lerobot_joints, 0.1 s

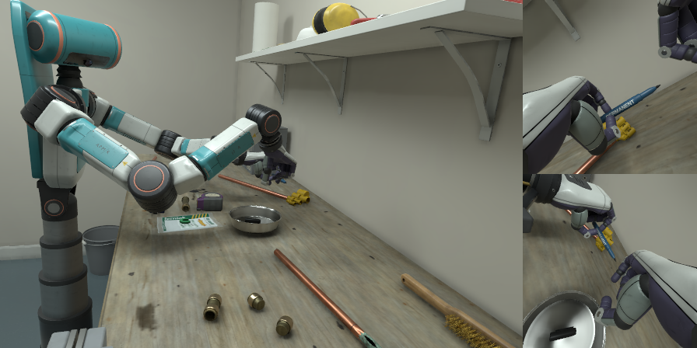R joints 57 36 -23 84 61 -91 -15, 621 -261 114, -5 -1 -100, 81 58 -4, 12, tips 18 26 104, 17 70 105, 6 36 87, -8 32 78, -18 33 70. L joints 67 6 -72 82 -6 -69 81, 685 -113 97, 58 -13 -80, -82 -6 -58, 0, tips 18 -37 104, 19 -55 103, 7 -32 70, -8 -28 64, -17 -31 56. Torso joints 400. Camera 278 -1224 389, 29 93 -23, 96 -28 7
{"right_j1.pos": 57.3, "right_j2.pos": 36.3, "right_j3.pos": -22.7, "right_j4.pos": 83.6, "right_j5.pos": 60.9, "right_j6.pos": -90.7, "right_j7.pos": -14.9, "right_grip.pos": 13, "right_thumb_x.pos": 17.5, "right_thumb_y.pos": 25.5, "right_thumb_z.pos": 104.4, "right_index_x.pos": 17.3, "right_index_y.pos": 69.6, "right_index_z.pos": 105.0, "right_middle_x.pos": 6.3, "right_middle_y.pos": 36.0, "right_middle_z.pos": 86.7, "right_ring_x.pos": -8.3, "right_ring_y.pos": 31.8, "right_ring_z.pos": 78.0, "right_little_x.pos": -18.4, "right_little_y.pos": 32.6, "right_little_z.pos": 69.9, "left_j1.pos": 66.6, "left_j2.pos": 6.1, "left_j3.pos": -71.6, "left_j4.pos": 81.9, "left_j5.pos": -6.4, "left_j6.pos": -69.4, "left_j7.pos": 80.8, "left_grip.pos": 0, "left_thumb_x.pos": 17.9, "left_thumb_y.pos": -36.8, "left_thumb_z.pos": 103.8, "left_index_x.pos": 19.4, "left_index_y.pos": -55.3, "left_index_z.pos": 102.7, "left_middle_x.pos": 6.6, "left_middle_y.pos": -32.5, "left_middle_z.pos": 69.5, "left_ring_x.pos": -8.1, "left_ring_y.pos": -28.4, "left_ring_z.pos": 64.3, "left_little_x.pos": -16.9, "left_little_y.pos": -31.0, "left_little_z.pos": 56.4, "t1.pos": 400.0}

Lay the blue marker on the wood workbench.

{"right_j1.pos": 60.8, "right_j2.pos": 33.5, "right_j3.pos": -24.4, "right_j4.pos": 80.7, "right_j5.pos": 56.0, "right_j6.pos": -91.8, "right_j7.pos": -5.7, "right_grip.pos": 13, "right_thumb_x.pos": 17.5, "right_thumb_y.pos": 25.6, "right_thumb_z.pos": 104.4, "right_index_x.pos": 17.3, "right_index_y.pos": 70.0, "right_index_z.pos": 104.9, "right_middle_x.pos": 6.2, "right_middle_y.pos": 36.2, "right_middle_z.pos": 87.0, "right_ring_x.pos": -8.3, "right_ring_y.pos": 31.8, "right_ring_z.pos": 77.8, "right_little_x.pos": -18.2, "right_little_y.pos": 32.8, "right_little_z.pos": 70.3, "left_j1.pos": 66.6, "left_j2.pos": 6.1, "left_j3.pos": -71.6, "left_j4.pos": 82.0, "left_j5.pos": -6.4, "left_j6.pos": -69.5, "left_j7.pos": 80.8, "left_grip.pos": 0, "left_thumb_x.pos": 22.2, "left_thumb_y.pos": -64.2, "left_thumb_z.pos": 75.8, "left_index_x.pos": 24.5, "left_index_y.pos": -33.7, "left_index_z.pos": 86.6, "left_middle_x.pos": 6.6, "left_middle_y.pos": -32.6, "left_middle_z.pos": 69.4, "left_ring_x.pos": -7.8, "left_ring_y.pos": -28.8, "left_ring_z.pos": 63.4, "left_little_x.pos": -16.2, "left_little_y.pos": -31.0, "left_little_z.pos": 57.7, "t1.pos": 400.0}
